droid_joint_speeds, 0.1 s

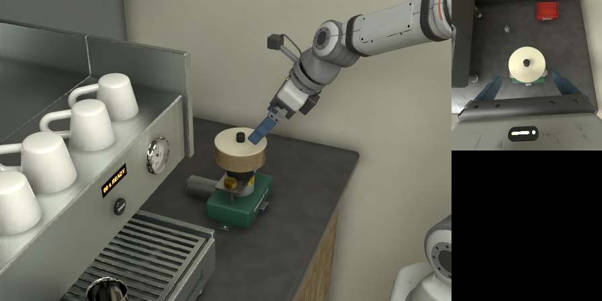R joints 28 -9 129 31 33 -51, 465 -149 218, 57 0 -82, 2 -100 0, 110. Torso joints 502. Base. Camera 121 906 864, 32 -78 -54, -93 -37 0

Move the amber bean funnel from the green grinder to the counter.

[-0.04, 0.19, 0.14, 0.29, -0.29, -0.31, 0.00, 0.001, 0.000, 0.000, 0.00]
